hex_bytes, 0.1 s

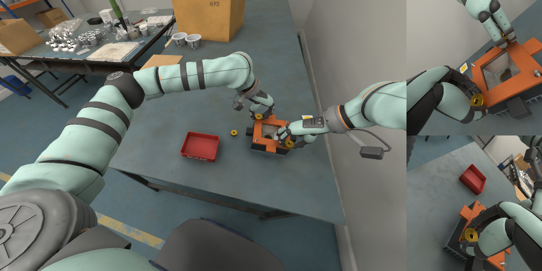R 222 381 208, 1 100 -1, -91 1 41, 19, tips 14 24 104, 18 56 105, 3 56 105. L 156 380 323, -1 100 0, -100 -1 -1, 20, tips 13 -24 104, 18 -56 105, 3 -57 105. Base. Camera 465, -9 82 56, 99 11 0

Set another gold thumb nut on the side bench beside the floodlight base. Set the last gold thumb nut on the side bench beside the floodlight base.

8057FE7FB8077FF522F158008008008008008008008008008057FD803804808525EFC800800800800800800800800800800800800
